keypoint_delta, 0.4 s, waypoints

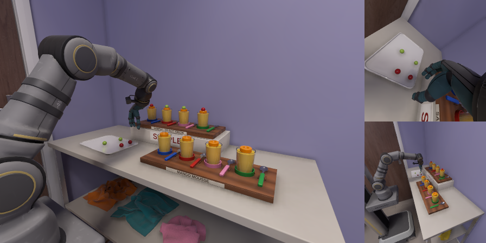R -214 181 751, 0 100 -1, -63 1 78, 47, tips 13 9 105, 20 69 106, 6 69 106. Base. Camera 283, 0 21 98, 100 0 0

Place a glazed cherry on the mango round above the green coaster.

R460557526507501503492500502t500499500i500500500m500500500 B500500500
